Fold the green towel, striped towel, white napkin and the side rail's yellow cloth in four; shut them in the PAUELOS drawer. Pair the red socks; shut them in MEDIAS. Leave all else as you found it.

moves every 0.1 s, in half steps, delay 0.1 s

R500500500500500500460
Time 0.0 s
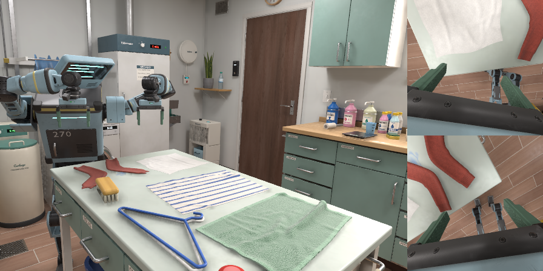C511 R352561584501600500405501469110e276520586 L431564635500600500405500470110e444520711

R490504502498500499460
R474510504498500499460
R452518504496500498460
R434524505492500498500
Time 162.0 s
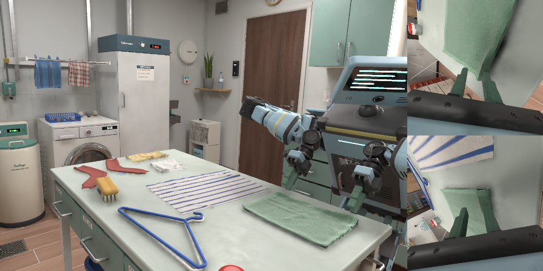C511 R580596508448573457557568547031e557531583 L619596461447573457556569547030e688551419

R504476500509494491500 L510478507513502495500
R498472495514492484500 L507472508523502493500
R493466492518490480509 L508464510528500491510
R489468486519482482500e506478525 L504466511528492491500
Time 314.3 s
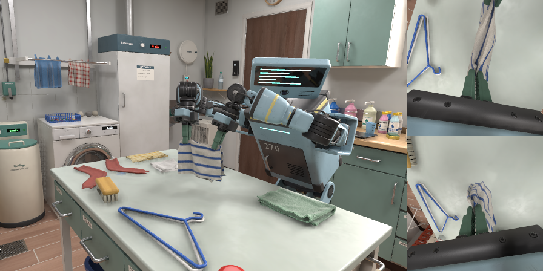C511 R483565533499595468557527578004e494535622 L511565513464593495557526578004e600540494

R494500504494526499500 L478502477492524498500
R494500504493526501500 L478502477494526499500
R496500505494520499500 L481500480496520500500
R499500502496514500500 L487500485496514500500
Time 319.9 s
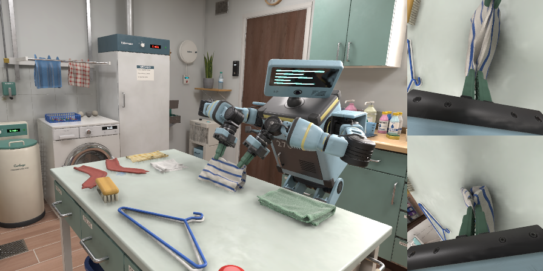C511 R517590563463584460565554554004e508543655 L540590536438578496565554554004e639560501

R517520515496500505500 L518520513496500505500
R517520515496500505500 L517518515495500506500
R517518515495500506500 L516518514495500506500
R517516515495500506500 L517518515496500505500
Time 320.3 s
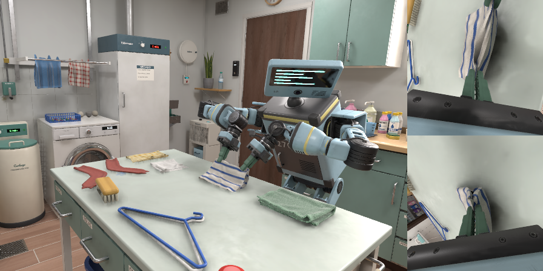C511 R521594566460581457563558552004e507545657 L544594539435576493562558552004e642564500

R517516515497500507500e498504504 L517516515496500505500
R517516515497500505500e499500502 L519516515496500505500e506508501
R519516515496500505500 L520516514496500505500
R518516517 L518514513496500505500
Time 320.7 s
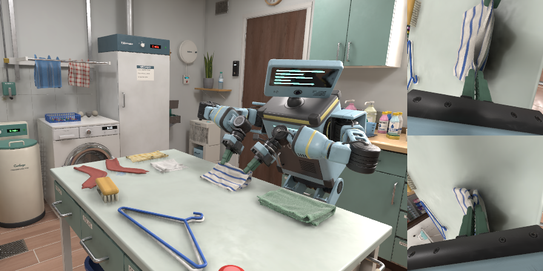C511 R525597569457578455560562550004e507546657 L548598542432573491560562550004e644566500

R518518517498500504500 L519516515496500505500
R517514515496500505500 L519516515496500505500
R519514515496500505500 L519514515497500503500
R518514517497500505500 L519512515497500503500
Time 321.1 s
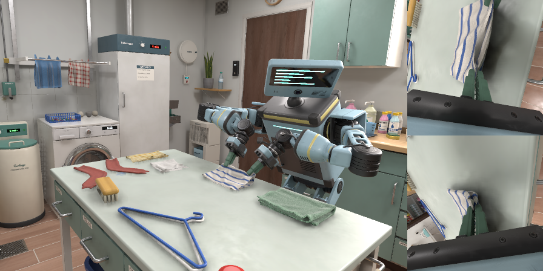C511 R529601573455576453558565548004e507548657 L552601546430571489559565548004e646569500

R518512517497500505500 L519512515496500505500
R516510514496500505500 L516510514496500505500
R511506509 L511506509
R506504505 L506504505499500502500
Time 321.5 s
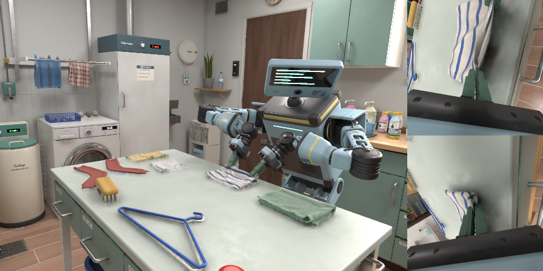C511 R533603576452573451556568547004e506550657 L555603549428569487557568547004e647571500

hold
hold
hold
B496500500
B484500500
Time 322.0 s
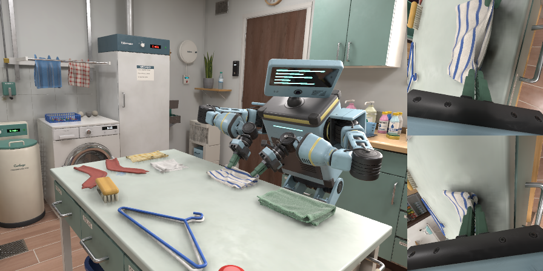C511 R533603576453573451556568547004e507550657 L556603549428568487556568547004e648572500

B470500500
B462500500
B467500500
R498500499 B482500500
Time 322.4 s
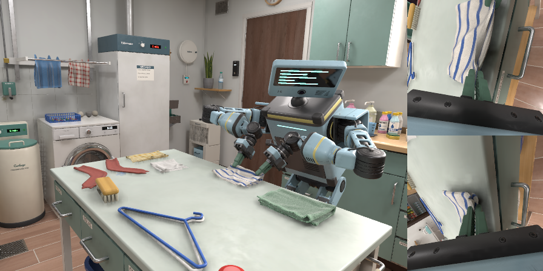C511 R542603583452573451556568547004e515550663 L564603556428568487556568547004e655572506

hold
hold
hold
hold
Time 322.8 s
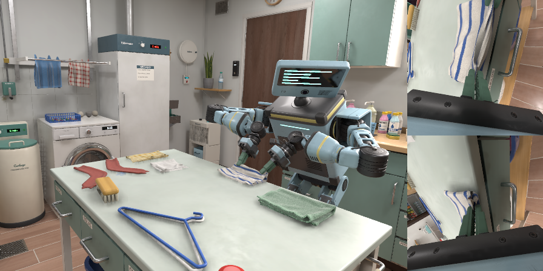C511 R545603585453573451556568547004e518550666 L567604558428568487556568547004e659572509

hold
hold
hold
hold
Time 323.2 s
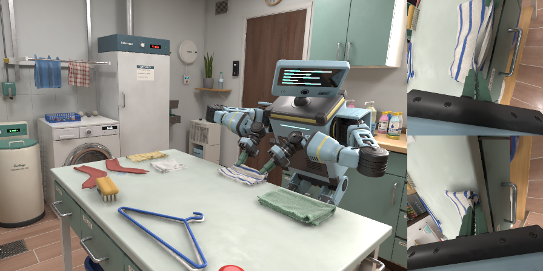C511 R545603585453573451556568547004e518550666 L567603558428568487556568547004e659572509

R503506503498500504510 L504506502497500503510
R503512503495500506522 L503512503495500506522
R505514503492500507500 L503512503494500508500
R505510503494500508506 L505508504495500506509
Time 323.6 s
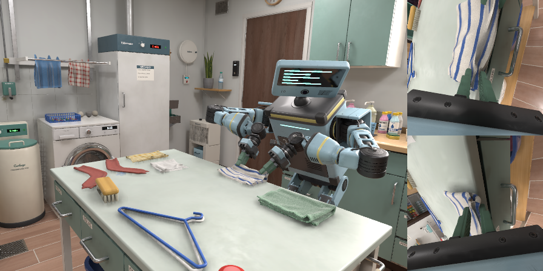C511 R545604586451571450555570546026e518551666 L568604559427566486555570545023e659573510

R510506507 L510506507
R511502509 L511502509499500502500
L508500506
R501500503
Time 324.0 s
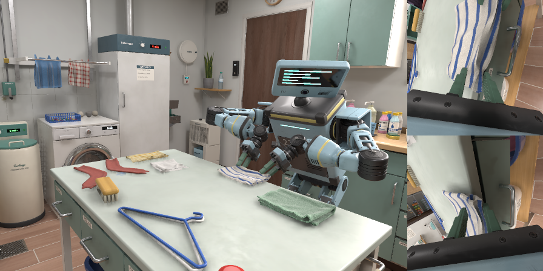C511 R547606588448568448552573544032e518553665 L570606560424564484552573544032e660575510

hold
hold
B497501500
B487506500
B474512500
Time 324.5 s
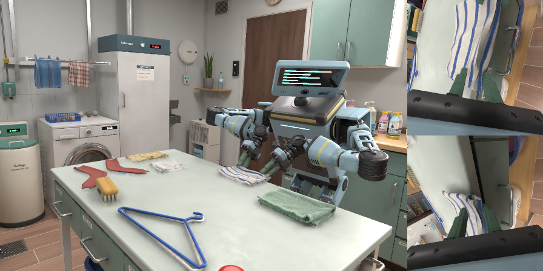C511 R548606588449568448553573544032e521553665 L571606561425564484553573544032e662575510

B461518500
R508496502 B451522500
L504498502 B447524500
B448523500
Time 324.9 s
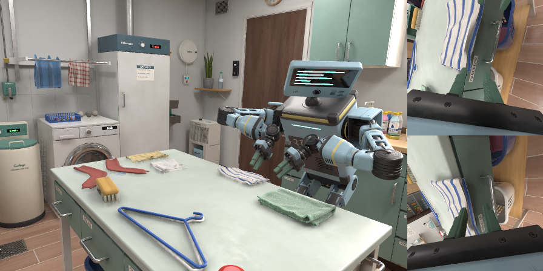C511 R570606594448568448552573544032e541553671 L593606567424564484552573544032e683575516

B452521500
B460518500
B472513500
B486507500
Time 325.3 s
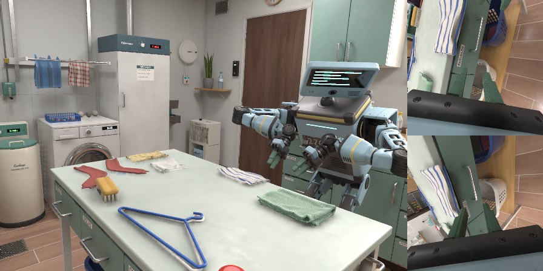C511 R590605599448568448552573544032e560553676 L612605572424563484552573544032e701575521

hold
hold
hold
hold
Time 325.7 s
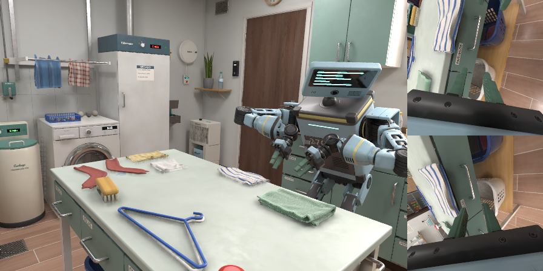C511 R589606599448568448552573544032e561553676 L612606572425564484553573544032e702575521

hold
hold
R498502499500500500503 L500500500500500500508
R494508495 L500498500
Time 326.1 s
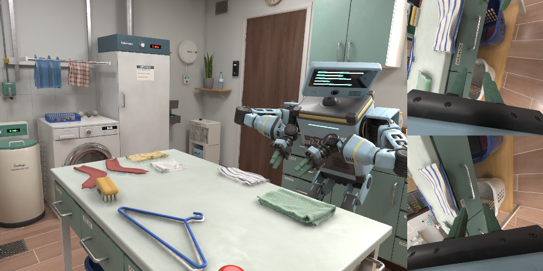C511 R590606599448568448552573544033e561553676 L612606572424564484552573544036e702575521

R488514492499500502500 L501494498501500498500
R480522486498502504500 L502490496502500496500
R473530481497502505500 L502488496502498496500
R472534479497502505500 L503486495503498495500
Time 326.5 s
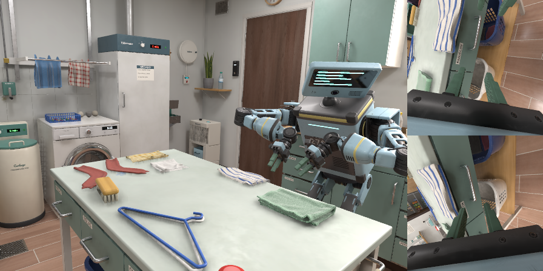C511 R586611596446566448551575543035e561556676 L613604571426565484554572545040e702574521

R472534480496502505500 L500486496503498495500
R473532481496502505500 L501486494503498495500
R472532480497502507500 L502486496
R472532479497500507500 L503486495503500495500
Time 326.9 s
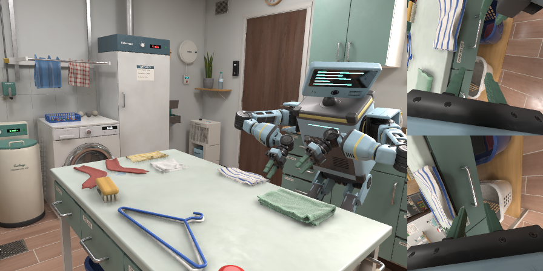C511 R580617593443563448549577540035e561560675 L613601571428568485555569546040e702571521

R472532479495500506500 L503486495503500495500
R472532480495502506500e505516489 L501484494503498495500
R472532480497504507500e505512485 L502482492503498493500
R471530478496504509500e506498477 L501480489504498491500
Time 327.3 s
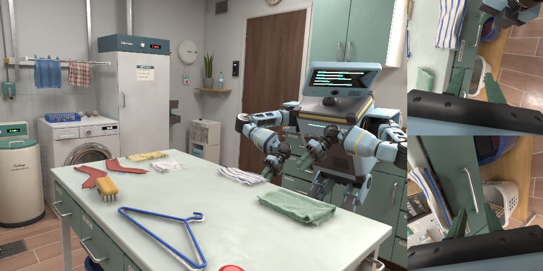C511 R573625587438558447545581537035e562565672 L613597569432572486558565548040e701568520

R471528478495502511500e513474458 L501478489504498491500
R470522479497502507500e511464461 L500472485503496488500
R472520480497502503500e508476473 L501466478505496485500
R475518482e508496482 L497464477508496482500
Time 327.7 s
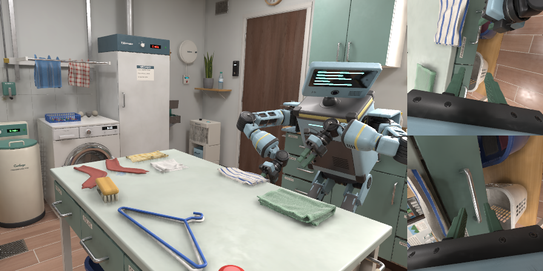C511 R567630583435553446541585534035e565560665 L613591566439578487563558552040e701562520

R478518481e507500485 L496466474509496480500
R474520479e507502485 L495470478507496481500
R472524479e507506485 L495480482506496483500
R476518480e506506487 L494486489505498489500
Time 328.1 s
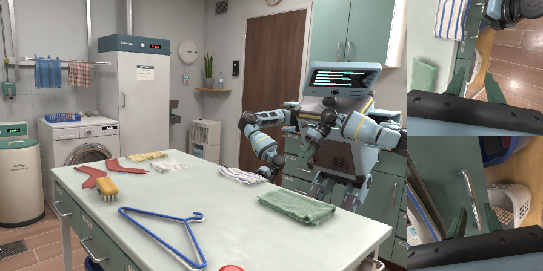C511 R561635578435553446541585533035e566561662 L612585561450586490568546557040e698556520

R484514486 L495494491504498491500
R493508492
hold
hold
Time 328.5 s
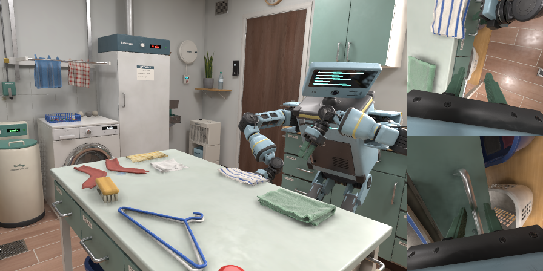C511 R559637576435553446541585533035e567562660 L612584560454588491570542558040e697555521

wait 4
L499500497
hold
L500500500
hold
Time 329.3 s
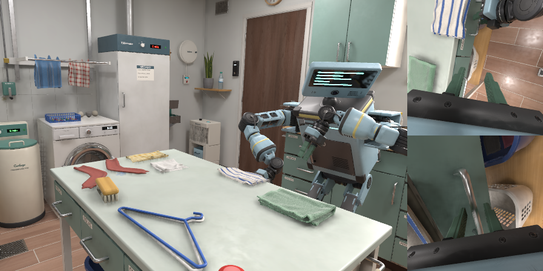C511 R559637576435553446541585534035e567562660 L612584560454588491570542558040e697555521

R500500500500500500465
R498500499
R497502497
hold
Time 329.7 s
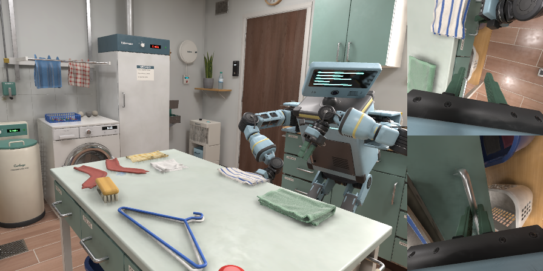C511 R559637576435553446541585534012e567562660 L612584560454588491570542558040e697555521

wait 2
R498502499
R500502500
R503502503
R508502506
R515502511 L500500500
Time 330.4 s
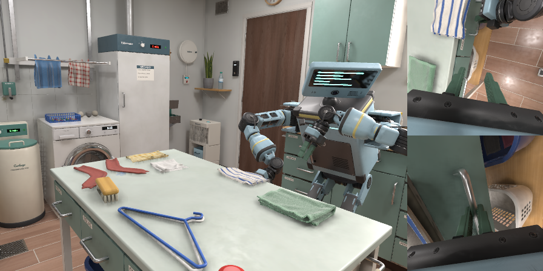C511 R559637576435553446541585534012e567562661 L612584560454588491570542558040e697555521

R521502516
R529502524
R535502529
R539502531
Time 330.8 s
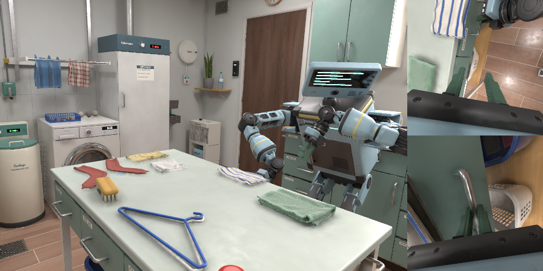C511 R561637578435553446541585533012e566562661 L611584559454588491570542558040e697555521

R540502534
R541502534
R542502537
R542502537503500499500
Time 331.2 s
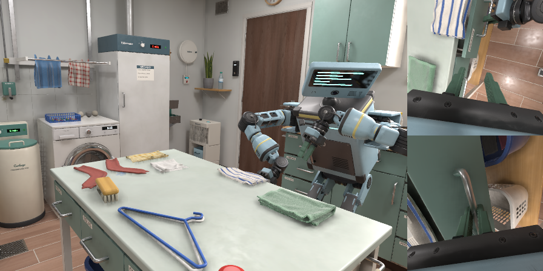C511 R568637583434552445540585533012e567560660 L611584559454588491570542558040e697555521

R542502537
R542502537
R542504537
R542504539
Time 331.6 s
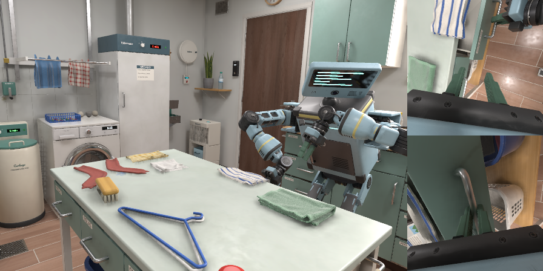C511 R575637589434552445540585533012e568559658 L611584559454588491570542558040e697555521

R542504539
R542504539
R542504539
R543504540
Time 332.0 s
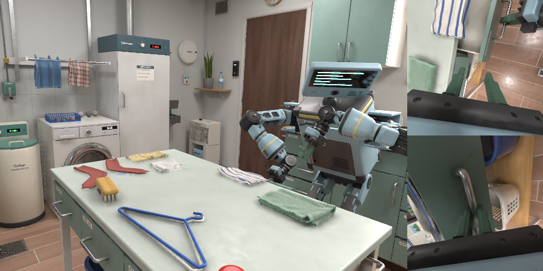C511 R581637594434552445540585533012e569558656 L612584559454588491570542558040e697555521

R543504540
R542504539503500499500
R542504539
R541504536
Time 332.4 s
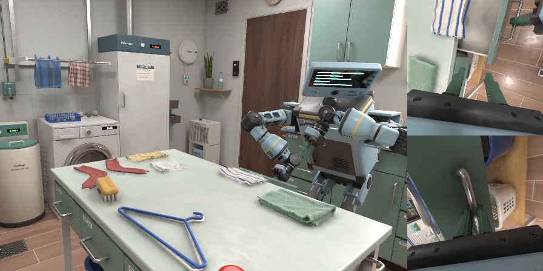C511 R589637601434552445540586533012e571559653 L612584559454588491570542558040e697555521

R535504534
R530504529
R527504528
R529504529
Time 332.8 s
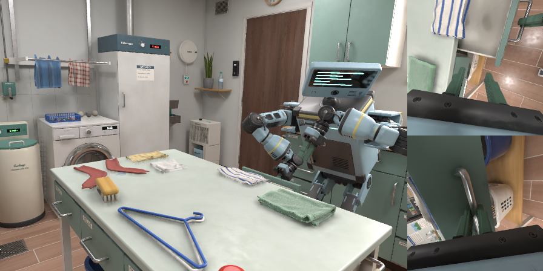C511 R593637604434551445540586532012e572561651 L611585559454588491570542558040e697555521

hold
hold
R530504529e515490478
R532504530
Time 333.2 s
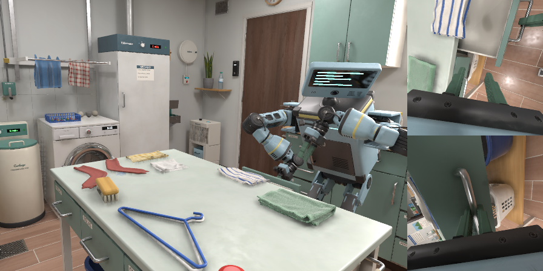C511 R593637604434550445539586532012e573559650 L611585559454588491570542558040e697555521

R534504531
hold
R535506534
R537506535
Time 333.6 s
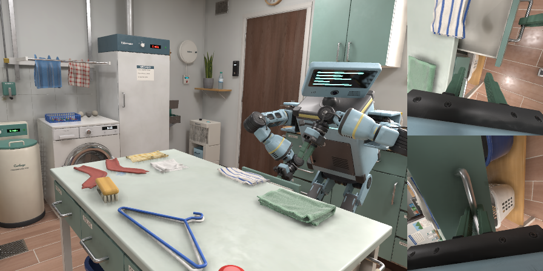C511 R593637604433550445539587532012e574559648 L611585559454588492570542558040e697555521

R503498503500500500500
hold
hold
hold
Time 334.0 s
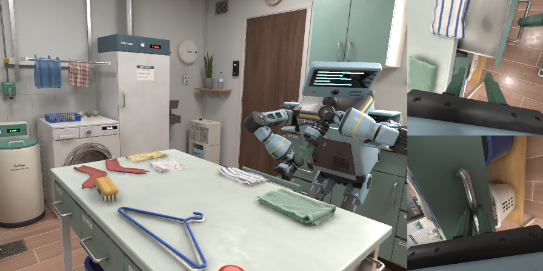C511 R593636604433550445538587531012e574559649 L612584560454588491570542558040e697555521

hold
hold
R500500500500500500500
hold
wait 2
